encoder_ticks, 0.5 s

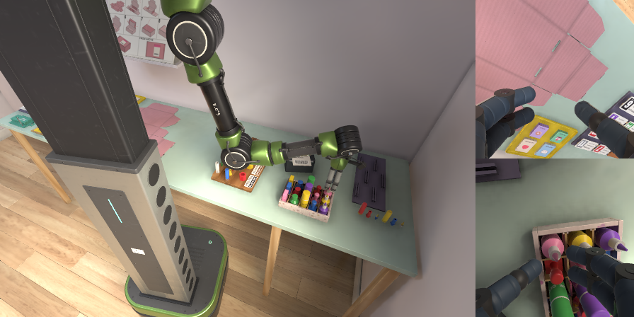R joints 88 9 101 32 -98 114, 139 -661 95, -12 3 -99, -96 25 13, 24, tips 0 -21 146, 12 20 147, -12 20 147. L joints 18 -8 131 -50 -101 -108, 378 428 194, 17 23 -96, -28 94 17, 39, tips 0 29 145, 12 -27 146, -12 -27 146. Torso joints 651. Base. Camera -541 -443 792, 73 15 -67, 19 -98 -1
3045,2148,3192,2407,937,3349,24,0,-21,146,12,20,147,-12,20,147,2253,1962,3544,1475,902,816,39,0,29,145,12,-27,146,-12,-27,146,651,0,0,2048

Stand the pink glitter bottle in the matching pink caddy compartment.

3087,2196,3326,2516,808,3443,70,0,-44,146,12,43,147,-12,43,147,2253,1962,3544,1475,902,816,39,0,29,145,12,-28,146,-12,-28,146,651,0,0,2048
